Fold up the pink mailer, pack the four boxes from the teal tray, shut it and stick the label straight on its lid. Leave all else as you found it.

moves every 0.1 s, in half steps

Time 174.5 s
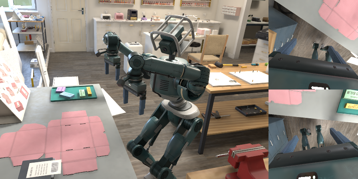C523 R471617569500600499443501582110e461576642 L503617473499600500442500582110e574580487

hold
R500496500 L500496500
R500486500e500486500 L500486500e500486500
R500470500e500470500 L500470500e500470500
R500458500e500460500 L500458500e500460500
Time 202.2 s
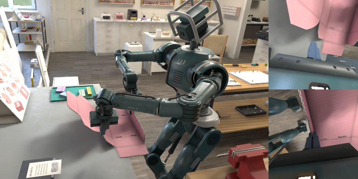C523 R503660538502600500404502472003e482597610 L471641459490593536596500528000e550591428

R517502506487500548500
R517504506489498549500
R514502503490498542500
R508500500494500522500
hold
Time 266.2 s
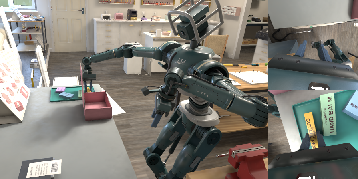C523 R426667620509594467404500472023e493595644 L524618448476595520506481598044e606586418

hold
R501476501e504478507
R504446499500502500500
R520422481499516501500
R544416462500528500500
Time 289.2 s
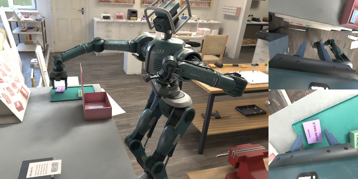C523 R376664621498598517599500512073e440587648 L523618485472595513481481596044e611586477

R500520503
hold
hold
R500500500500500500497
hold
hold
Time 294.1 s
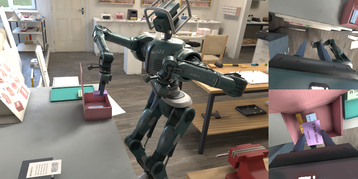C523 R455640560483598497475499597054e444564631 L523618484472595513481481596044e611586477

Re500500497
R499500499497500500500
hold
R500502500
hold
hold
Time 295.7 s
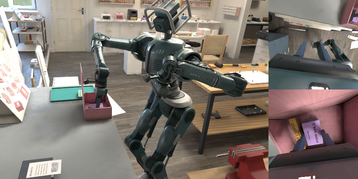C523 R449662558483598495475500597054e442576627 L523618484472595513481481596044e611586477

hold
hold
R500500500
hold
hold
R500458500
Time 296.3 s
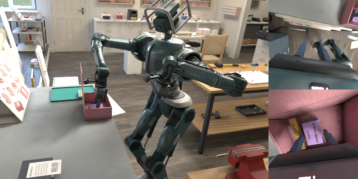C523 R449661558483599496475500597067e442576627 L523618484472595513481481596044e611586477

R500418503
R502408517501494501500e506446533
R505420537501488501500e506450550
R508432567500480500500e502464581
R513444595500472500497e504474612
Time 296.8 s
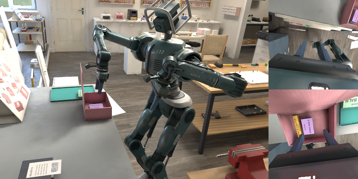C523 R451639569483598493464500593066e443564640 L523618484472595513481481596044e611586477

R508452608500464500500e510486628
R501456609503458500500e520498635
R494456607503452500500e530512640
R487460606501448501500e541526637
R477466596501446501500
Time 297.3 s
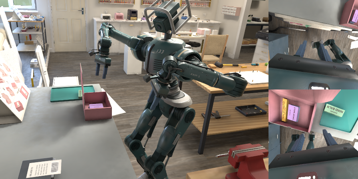C523 R450627598487598487428500570064e450565676 L523618485472595513481481596044e611586477

R469472584503446500497
R457480568503444500500
R446490551501444501500
R434500532501444501500
R427510516501444501500
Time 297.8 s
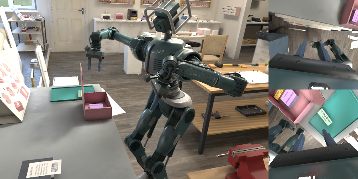C523 R436623612496598483403500524061e459575694 L524618485472595513481481596044e611586477

R418520497501442501500
R410526480501444501497e467488454
R402534466501446501500e457484431
R402538455500448503500
R404542445500454503500
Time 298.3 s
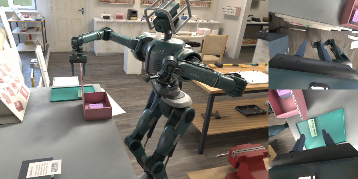C523 R411632604505598483404501474058e449573680 L523618484472595513481481596044e611586477

R406546438500458503500
R410548434500462503500
R420544435500468503500e471522382
R452528457500482503500e485516423
Re495508474
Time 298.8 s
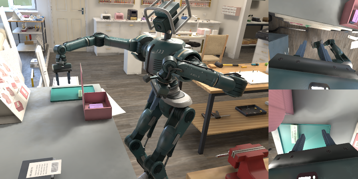C523 R393642590510598485414501449058e440579652 L523618484472595513481481596044e611586477

R497500500
hold
hold
hold
hold
B498504494
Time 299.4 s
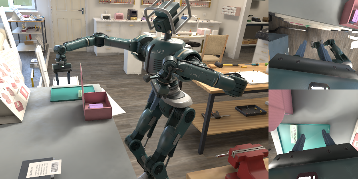C523 R392641590509598485414500449058e440579652 L523618484472595513481481596044e611586477

B496511485
B493519474
B490525466
R501500499 B488530459
B488532455
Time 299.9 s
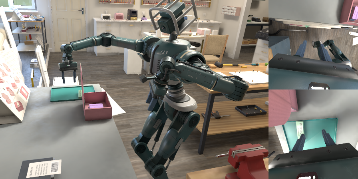C523 R401641600507598484409500459058e455579656 L520618482473595516491482598044e607586465

B488532456
B489530458
B490527462
B492521471
B494514480
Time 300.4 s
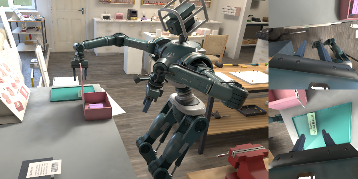C523 R415641612504598483404500473058e477579660 L516618477476595519506481598044e599586448

B497506491
hold
hold
hold
hold
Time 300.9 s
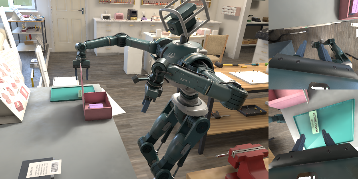C523 R417641614504598483403500474058e479579661 L515618477476595520507481598044e598586447

hold
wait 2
R498534489500504500497
R495568477500506500500
R497582473500506500500
R497574476500506500500
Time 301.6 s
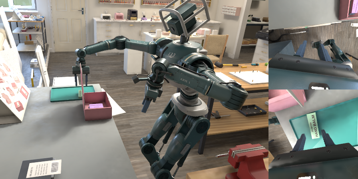C523 R416653610504598483403500477055e478585657 L515618477476595520507481598044e598586447

R498560483
R499550490e498520486
R500544492e498512486
R503538494e496518490
R502524496e500510494
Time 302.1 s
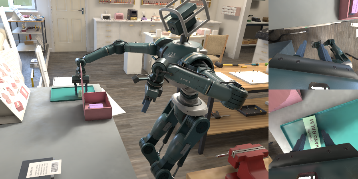C523 R416667607504598483402500479055e476591653 L515618477476595520507481598044e598586447

Re500504497
hold
hold
hold
R500502500500500500497
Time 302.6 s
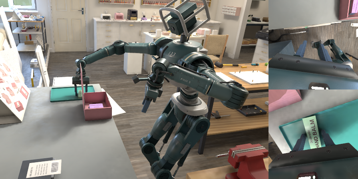C523 R416668607504598483402500479055e476591652 L515618477476595520507481598044e598585447

hold
R500502500500500500497
hold
R500502500500500500497
hold
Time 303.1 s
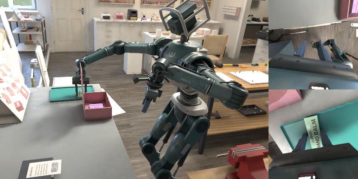C523 R416668607504599483402501479046e476591652 L515618477476595520507481598044e598585447

R500502500499500501497
hold
R499502501500500500497
hold
R500502500500500500497
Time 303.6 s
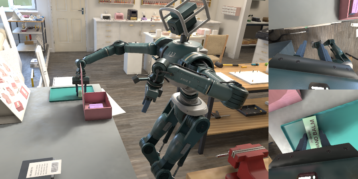C523 R416668606504598483402500479040e476591652 L515618477476595520507481598044e598585447

hold
R500502500500500500497
hold
hold
R500502500500500500497
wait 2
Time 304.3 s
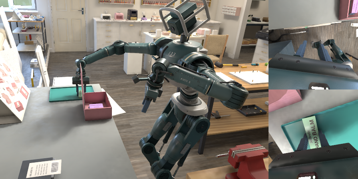C523 R416668606504598483402501479035e476591652 L515618477476595520507481598044e598585447

R500476500500502500500
R501450504500506500500
R507446510499520501500
R516462517500536500500
R520476525500548500500
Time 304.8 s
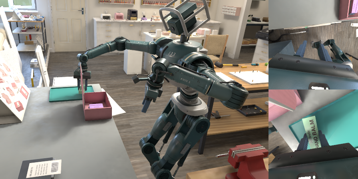C523 R419658609500599483400500498035e478586659 L515618477476595520507481598044e598585447

R523480528500556500500e524468552
R532478528499558499500
R539472524499556499500
R546464517499558499500
R552460506499558499500
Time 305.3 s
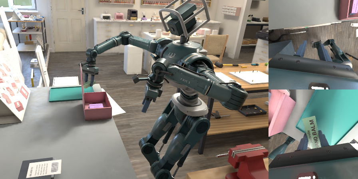C523 R429650616491598485413500550035e486578673 L515618477476595520507481598044e598586447

R557454482499558499500
R559454458500558497500e508458500
R559460431500554497500
R554466408499552499500
R547478395499548499500
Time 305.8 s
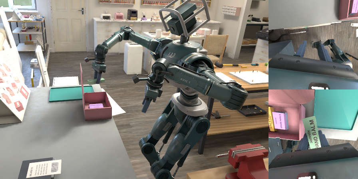C523 R444640599485598491449500586035e486568671 L515618477476595520507481598044e598586447

R540492388500544497500e465472407
R535508385500540497500e465478393
R527516392499536499500e471490396
R516512433497522500500
R506504478
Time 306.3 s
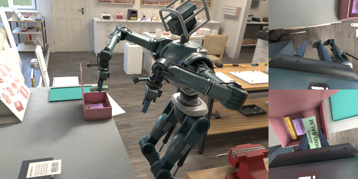C523 R451641575483598496476500597035e479564647 L515618477476595520507481598044e598586447

R500500500
hold
hold
hold
R480520505
R464540506500498500500
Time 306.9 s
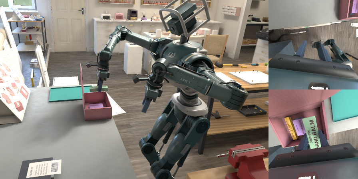C523 R449643575483598495476500597035e478565647 L515618477476595520507481598044e598586447

R472556505
R487562501
R494564500
R497564500e492528483
R500554500
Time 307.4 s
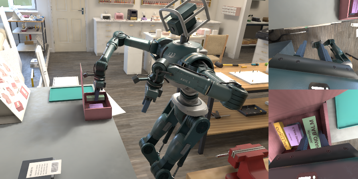C523 R445660576483599495475500597035e476575644 L515618477476595520507481598044e598586447

R501536499
R500526500
R500522500
R500512500
R500504500500500500513
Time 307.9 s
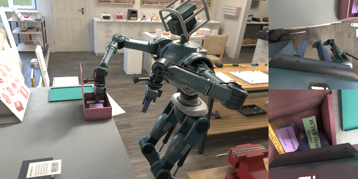C523 R445667576483598495475500597035e475578642 L515618477476595520507481598044e598586447

hold
hold
hold
hold
hold
R500458500 L453500523501522507500
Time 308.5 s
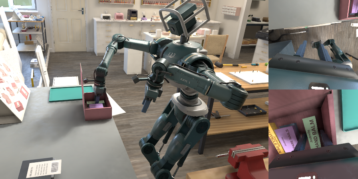C523 R445666576483599495475500597048e475579642 L514618478476595520509481598044e598586447

R500416500e509454516 L407500544502544514500
R497402500499502499500e512446516 L388500553501552516500
R500406497497504494500 L389498552502552517500
R506410489492512483500 L389498555502552517500
R510420485485520470500 L391500553502552517500
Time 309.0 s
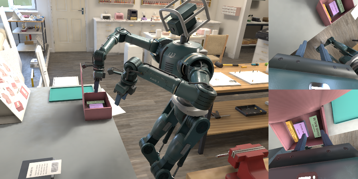C523 R446641574491599491481507598048e477568646 L484618492476591534556484581044e568587446

R517434492480526461500 L389500552502552517500
R525444504477530458500 L388498553504552519500e388502542
R533456518477530458500 L388498553504550519500
R536462527477530458497 L389498552502550517500
R537468534477528458500 L395500549502548517500
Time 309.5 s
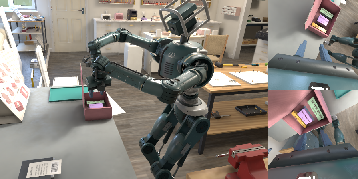C523 R454627577524592468516528595045e480570657 L454617506483586548589493544044e537589460

R534472536479526460500e522518564 L401498546502546517500
R531476542479528460500 L434498532501530513500
R528476545477528458500 L474500513500512506500
R523478545477528458500
R514480541477528458500
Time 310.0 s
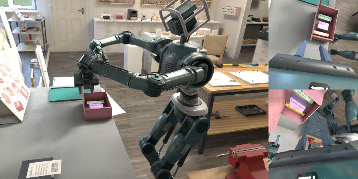C523 R462620589543569442552534579045e487577676 L443617512486585551596499527044e523588473

R500480538477530455500
R486480535477530455500 L499500499
R472478526477530458500e516548523 Le499500499
R458478517477530458500e507558510 Le499500499
R439476505477528458500e493554490
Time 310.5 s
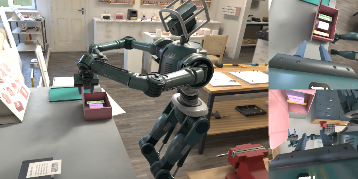C523 R455614596544535417582520553045e493589684 L443617511486585551596499528044e523588473

R424472495477528458500e484554474
R409472482479528463500e470556454
R399472474480526464500e467552438
R394470466481524465500e459546418 L500500500
R394470463483522470500e458532405
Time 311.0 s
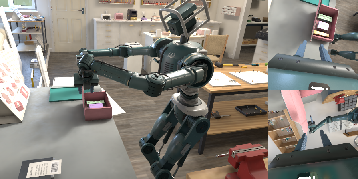C523 R428606590530504405595497529045e485603670 L443617511486585551596499528044e523588473

R429482471489514480500e472514430
R472494485496506493500e491506470
hold
hold
hold
hold
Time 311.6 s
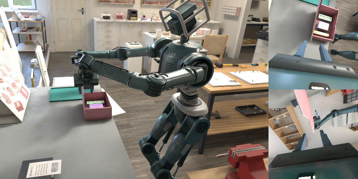C523 R422605587525500403596492525045e481605660 L443617511486585551596499528044e523588473

R500498500
R502498490500500503489 L497510506500500500490
R503500465498498507500e498512480 L491532517
R506502442498498510479e493524466 L485552525500498497481
R505504435498498510500e494526459 L482560528
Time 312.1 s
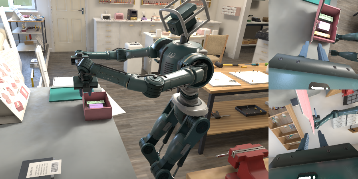C523 R423605580526500404596496526027e480608656 L441623515486585551596498528026e522590475

R506502448497498508500e495520463 L485550525
R504500472 L492526515500498500500
hold
L500500500500500500500
R500500500500500500476 L500500497500500500476
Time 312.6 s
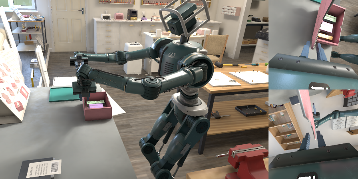C523 R424605573527500404596500527024e480610652 L439630518487585551596498529024e520593477

L500498500
hold
hold
L500500500
hold
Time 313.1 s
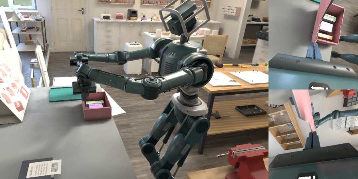C523 R424605573527500404596500527002e479610652 L439630518486585551596498529002e520593477

hold
hold
R513502505492500529500e508522509 L503500500500500503500
R524502508485500558500e516532520 L504500502498500504500
R528506509482500566500 L504500502500500506500
R528510509482500569500 L504500502500500506500
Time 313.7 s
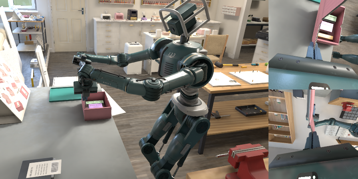C523 R429606575528500404588539525002e482615655 L440630518483585550596502529002e522594475

R527512508482502569500 L506500500498500504500
R525514506482502569500 L506500500498502504500
R524518508482500569500 L506500500498502504500
R520520506484500567500 L507500502498500504500
R518522505482502569500 L506500500500500506500
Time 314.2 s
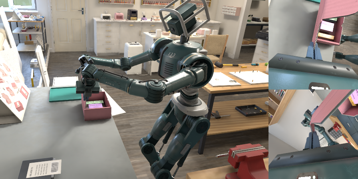C523 R435610577528499404547587513002e487623659 L441630518478585549595508529002e524595472

R515524505482502569500e517522509 L504500502500500506500
R513524505484502567500e515518508 L504500502500500506500
R508524503484502567500e514520500 L504500502
R506526503482502569500e513522496 L506500500500502506500
R504526502482502569500e511520495 L507500502500502506500
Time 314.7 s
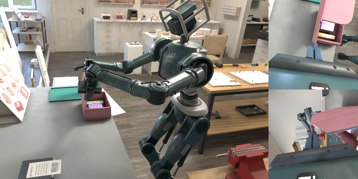C523 R439617578528499404486599495002e491629659 L442630519474584547595514529002e527595469

R500524500482502569500 L507500502500500506500
R497524500482502566500 L506500500500500506500
R494522500482504566500 L504500502500502506500
R493522498481504567500 L504500502500502506500
R490520498481502567500 L506500500500500506500
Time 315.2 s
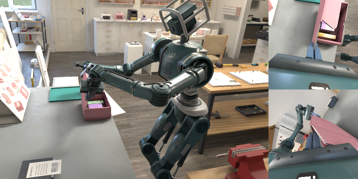C523 R438623577529500404431570479002e493634655 L444630519469583546594519528002e529596467

R489516497482502563500 L506500500501500504500
R493510498490504539500 L503500500
R497504500497504511500 L501500501501502501500
R504496502506502480500e504498516
R508490503513502458500
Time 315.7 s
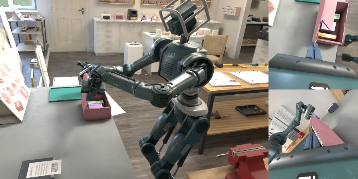C523 R438624577528500404423560478002e493634653 L444631519467583546594521528002e531596466

R510486505514502448500
R510484505514502445500
R508484503514502445500
R508482503514502445500
R506482503514502445500
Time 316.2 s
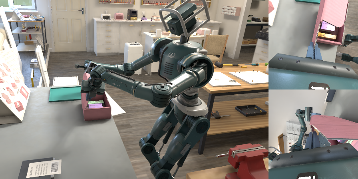C523 R440620578528500404462592489002e494633658 L444630519468583546594521528002e531596466

R504482502514502445500e498486521
R504480502514502445500
R503482500513502449520
R501488501508502468500
L501500499
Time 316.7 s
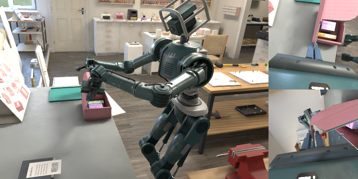C523 R441616579527500404500600500021e493630662 L444630519468583546594521528002e531596466

hold
R498500504
R491500531501498504500
R483500557504496510504
R478500556506490527500
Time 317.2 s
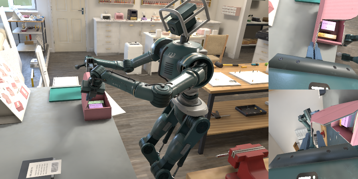C523 R439616587529503404494600502026e493628664 L444630519468583546594521528002e531596466

R479500539511482544506
R481498526515478554500
R482498525515478557504
R481500526515478557500
R479500525517478559504
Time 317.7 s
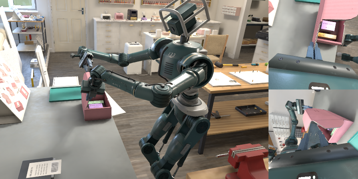C523 R433616595539533414445583507037e484616659 L444630519468583546594521528002e531596466

R481500523515478560500
R482500522515478560500
R482502519517478559500e493464510
R484504515517478559503
R486506508515478557500
